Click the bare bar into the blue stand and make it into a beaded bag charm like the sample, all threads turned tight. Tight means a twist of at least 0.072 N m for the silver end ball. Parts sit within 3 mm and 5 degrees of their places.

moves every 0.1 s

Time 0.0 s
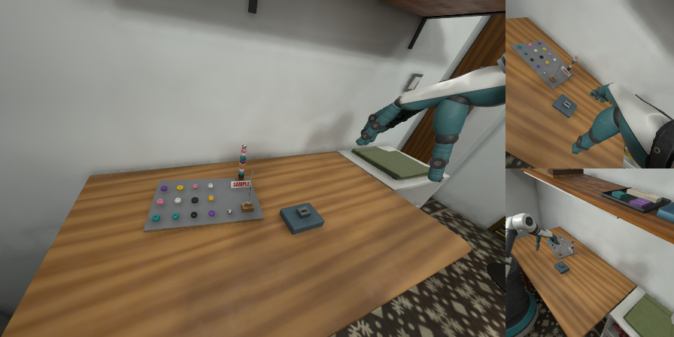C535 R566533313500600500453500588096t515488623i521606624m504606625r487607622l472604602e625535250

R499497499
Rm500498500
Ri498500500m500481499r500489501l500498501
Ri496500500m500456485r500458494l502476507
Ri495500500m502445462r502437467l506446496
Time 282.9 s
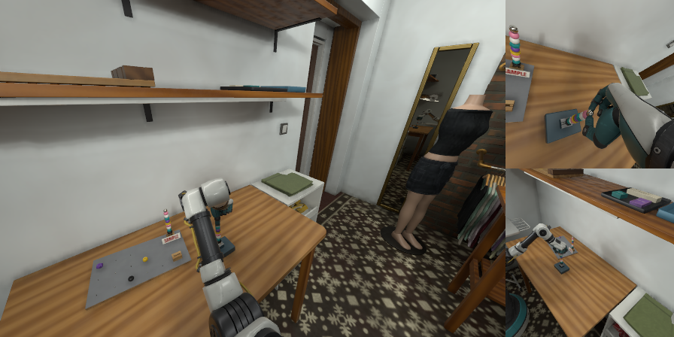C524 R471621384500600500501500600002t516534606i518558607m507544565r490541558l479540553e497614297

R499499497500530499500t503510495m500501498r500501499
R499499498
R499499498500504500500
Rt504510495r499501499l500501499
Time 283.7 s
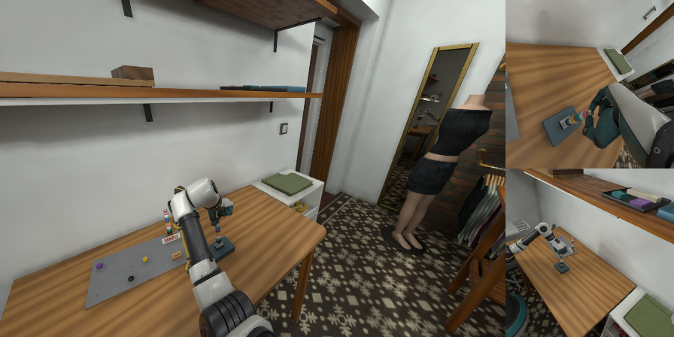C524 R471621384500600500527500596002t516534606i518558607m507545563r490542556l478542551e493611297

R499500499500476500500t500496500i500503500
R499499500500459500500t500495501i500504500
R500498500501451500500
R500497500501449500500t500499500i499503500m500499502r500500502l501500501
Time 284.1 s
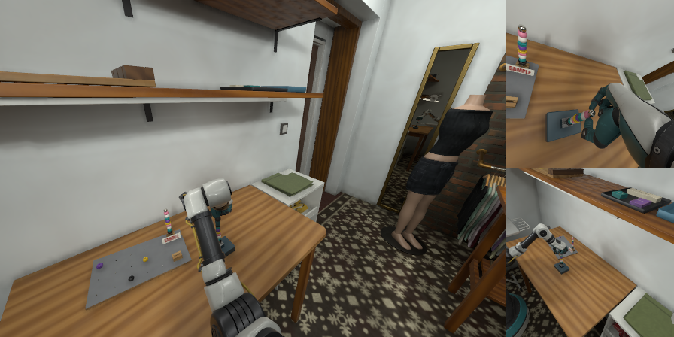C524 R471621384500600499479501598009t515529607i518562608m507545563r491541557l478541552e500615298

R499497499500448500500t501500499m500499506l500500503
R499497499500453501500t502501499m500498507r499499505l500499503
R500497499500471501500m500499507l501497504
R500497499t501500500m500500505l501498503
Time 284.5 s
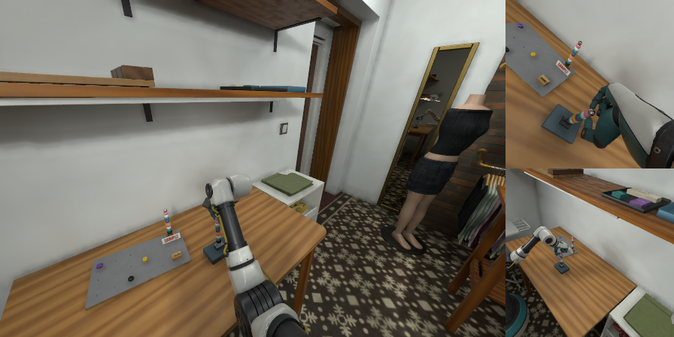C524 R471621384500600500426500568009t517530606i518564608m507543570r490540562l478540555e509614306

Rr500500502l501499503
Rm500501502r500500502
Rr500500502l500500502
Rr500500502
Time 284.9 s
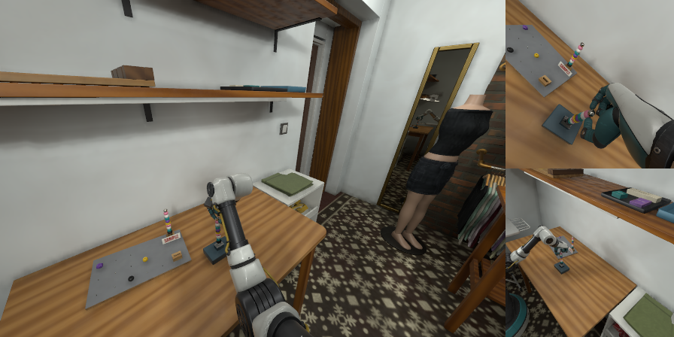C524 R471621384500600500426500567009t517529606i518564608m507544574r490540564l479538558e510614306

Rr500500502
R500498499500499500500l500501501
R499498499
hold
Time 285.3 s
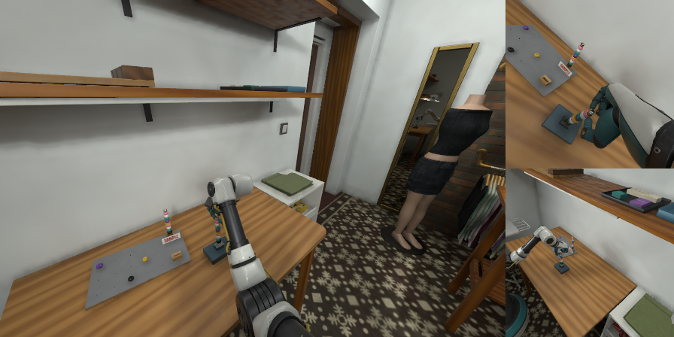C524 R471621384500600500425500566009t517529606i518564608m507544574r490540566l478539559e510614306

hold
Rt500501500i500499500
Rt500505500i500495500
hold
Ri500495500
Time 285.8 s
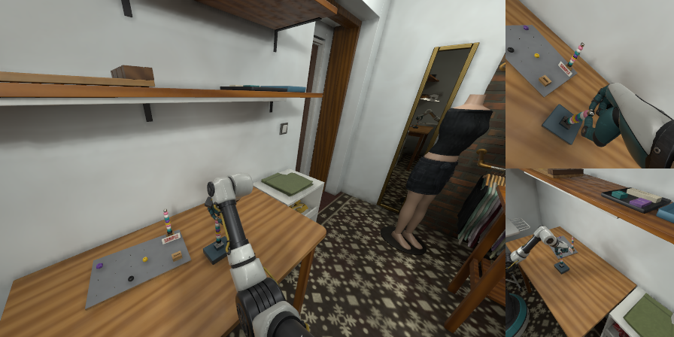C524 R471621384500600500425500566004t517533606i518560608m507544574r490540566l478539560e510614306

Rt500497500i500495500
Rt500500499i500498499
R500499499t501505497i501495496m500500498r500500497l501500498
R500499499t501510495i502491494m500500497
Rm500500497r500500497l501500497
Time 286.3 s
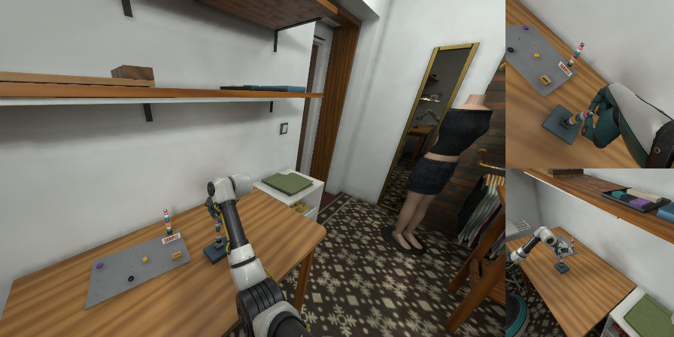C524 R471621385500600500425500566003t518533606i518559607m507544572r490540564l479539558e510614306

R500498498501510500500t501510495i502489495m500500497r500500497
R500498498500525500500t501510496m500500497r500500497l501500498
R500499498500535500500m500500497r500500497l500500498
R500499498500539499500m500500497r500500497l500500498
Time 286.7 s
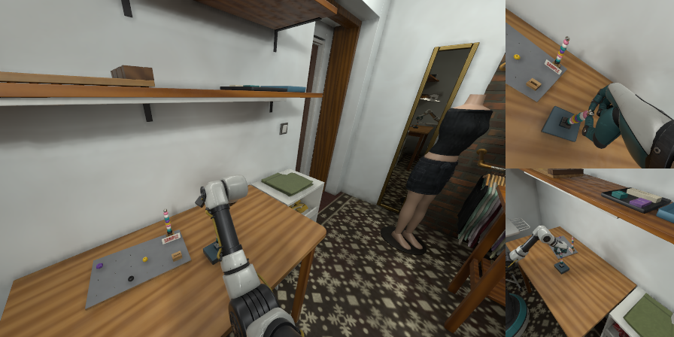C524 R471621385499600500448500585002t516534606i518558607m507544568r490540561l479539555e505615302

R500499498500539499500
R499499498500539499500t503510495m500500497r500501497l500501498
R499499497500539499500
R499499497501539499500m500500497l500501498
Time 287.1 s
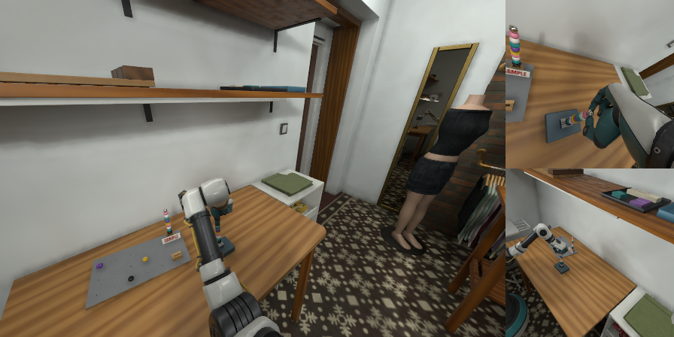C524 R471621384500600499501501600002t516534606i519557607m507544565r490541558l478540553e496614297

R499499498501530500500
R499499499500515500500i502491496m500501498r500501499l500501499
R499499499
hold
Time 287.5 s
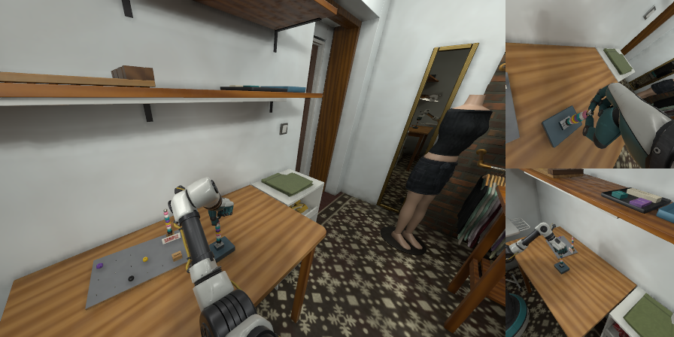C524 R471621384500600500527500596002t516534606i519558607m507545562r490541557l478541552e493611297

Rr499501499l500501499
Rt503507496i501493497
R498499499500499499500t501502499i500498499r500501500l500499500
R498500499500494500500t500499500i500501500r501499501l500499501
R498500499500476500500t500496500i499503500
R499499500500459500500t500495501i500504500
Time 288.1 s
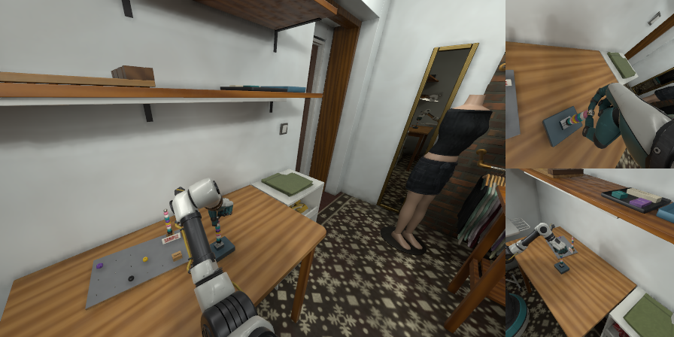C524 R471621384500600500514500599005t516532606i519560608m507545562r491541557l478541552e495613297

R500498500500450500500
R500497500500449500500t501499500i500503500m500499503r500499502l501500501
R499497500500449500500i499502500m500498507
R499497499500453501500m500498508r499499506l501497504
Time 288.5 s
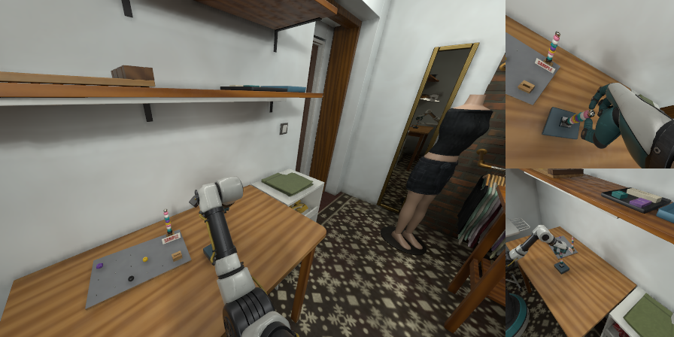C524 R471621385501600500446501584009t516529607i519563608m507544565r491540558l478541552e505615302

R500497499500470501500t501500500i499501500m499499507r499500504l500498505
Rt501500500m499501505r500500503l500499504
R499498498i499500500r500500502l500501503
Rr500500502l501500502
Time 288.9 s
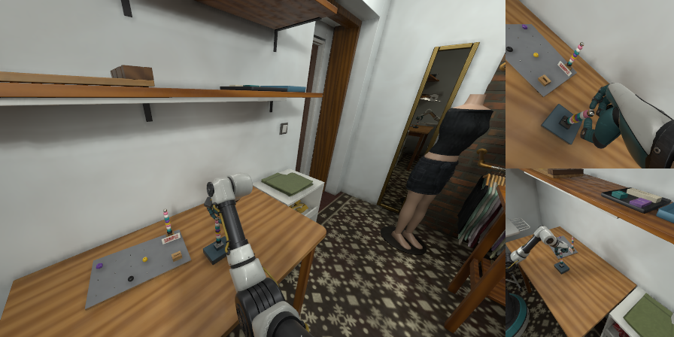C524 R471621384500600500426500567010t517529606i518564608m506544573r490540563l478539557e509614306

Rm500500501r500500502
Rr500500502l500500501
Rt500501500i500499500l500500501
Rt500505500i501495500
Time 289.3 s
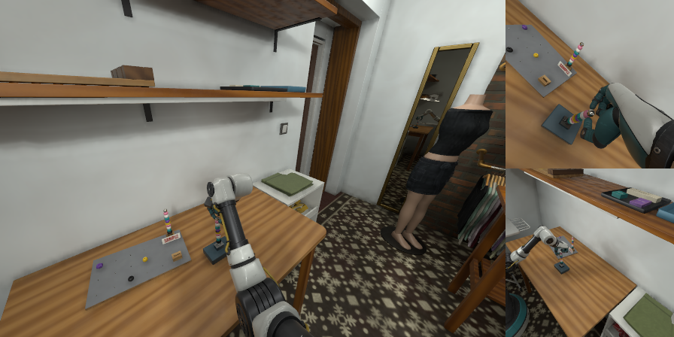C524 R471621385500600500426500567009t517529606i518564608m506543574r490540565l478539559e510614306

hold
Ri500495500
Rt500498500i500495500
Ri500499500
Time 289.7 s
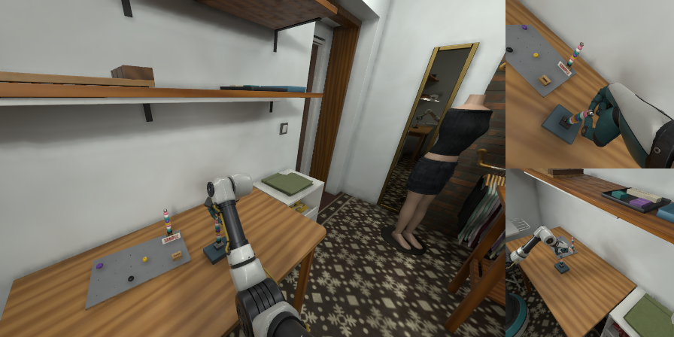C524 R471621385500600500426500567004t517532607i518559609m506543574r490540566l479539560e510614306

Rt501503497i501496497m500500499r500500499l500500499
Rt501508496i502492495m500500497r500500497l501500497
Rt501511495i502490494
R500498498501509500500t501509496m500500497r500500497
R500498498500524500500t501511496i502489495m500500497r500500497l501500497
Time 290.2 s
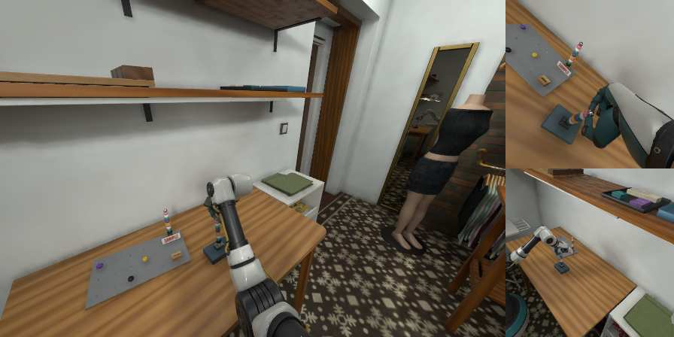C524 R471621384500600500429500570003t517533606i519558607m506543571r490540563l479539557e509614305

R500498497500535500500t501510495m500500497
R500499498500540500500m500500497r500500497
R500499497500540499500m500500497r500501497l500500498
R499499497500540499500
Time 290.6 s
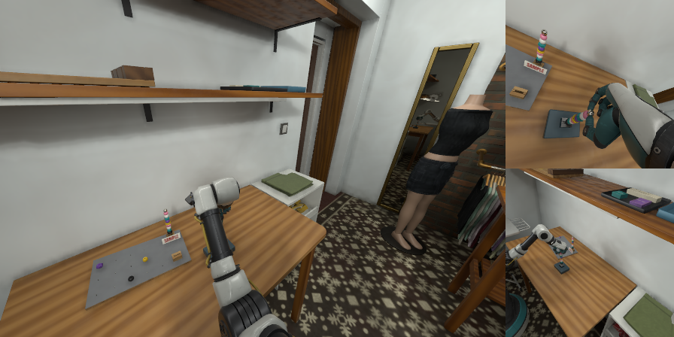C524 R471621384499600499474500596002t515534606i521558608m506544567r491540559l479539554e501615299

R499499498500540499500t504510495m500500497l500501498
R500499498500539499500r499501498
R500499498500530499500
R499499498501515499500m500501498r499501499l500501499
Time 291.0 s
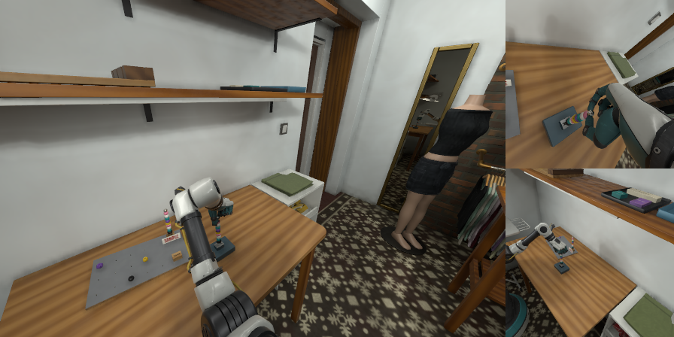C524 R471621384500600500525500597001t516534606i521558608m506544564r490541557l479540552e494611297

hold
hold
Rr500502499l500501499
hold
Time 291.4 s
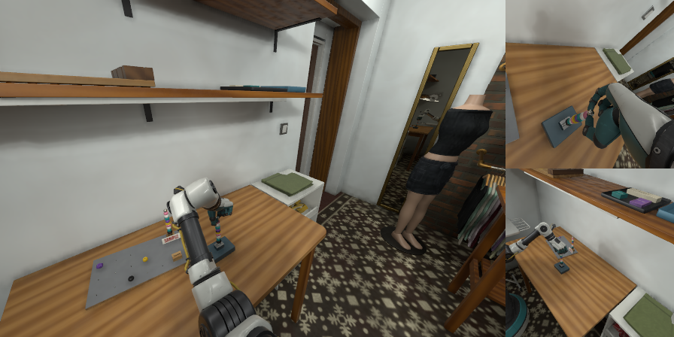C524 R471621384500600500528500596002t516534606i521558608m506545562r490542556l478542551e493611296

Rt503507496i499492496r500501500
R499499499500499500500t501502499i500498499r500499500l500499501
R499499499500494500500t500499500i501501500
R500500500499476500500t500496500i501503500r500499500
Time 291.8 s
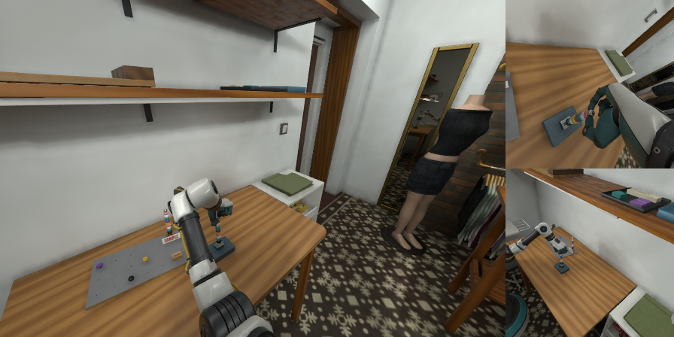C524 R471621384500600500521500598004t516533606i520560608m506545562r490542556l478541552e493611296

R500499500499459500500t500495501i501504500
R500498500500451500500i500503500
R500497500501448501500t500499500i499503500m500499503r500499502l501500502
R499497500501448501500t501500500i498502500m500499506r500501504l501498503
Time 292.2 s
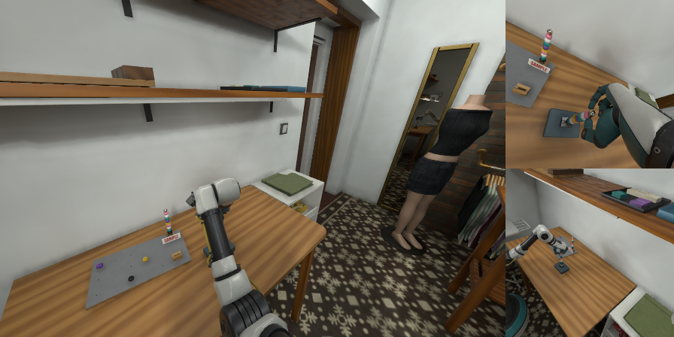C524 R471621384501600499462501593010t516529607i520563608m506544563r490541557l478541552e502616300

R499497499500452501500r500499505l501499505
R499496499500470501500t501500500i498501500m500500506
Rm500500506r500500502l500500503
Ri499500500m500500505r500500502
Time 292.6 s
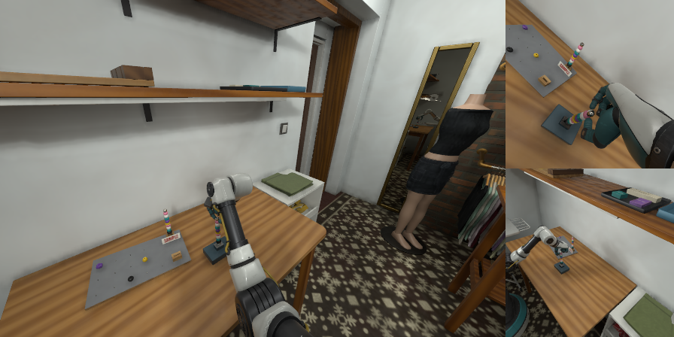C524 R471621384500600500425500567010t517529607i518565608m506543572r490541562l478539557e509614306

R499498498500500500500r500500502l500500502
Rr500500502
Rr500500502
Rt501501500i500499500m500500501r500500502l501500501
Rt501505500i501495500
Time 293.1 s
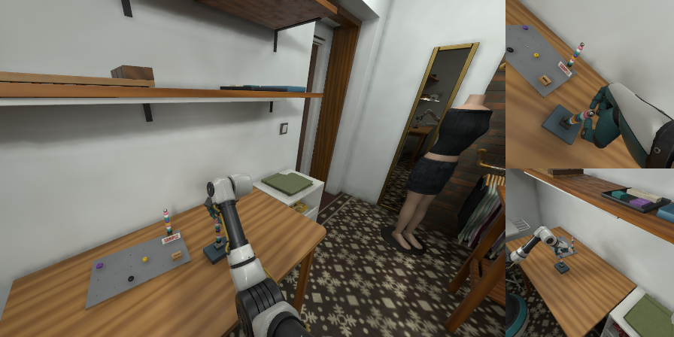C524 R471621384500600500425500567009t517530607i518564608m506543574r490541565l479539559e510614306

hold
Rt500504500i500495500
Rt500498500i500495500
Ri500497500
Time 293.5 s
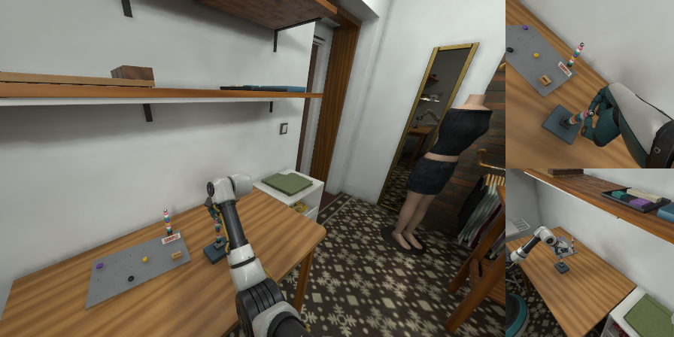C524 R471621385500600500425500567004t518532607i518559609m506543574r490541566l479539559e509614306

Rt500502498i501496498m500500499l500500499
Rt501508496i502493495m500500497r500500497l500500497
hold
R500498498500510500500t501508497i502491496m500500497r500500497
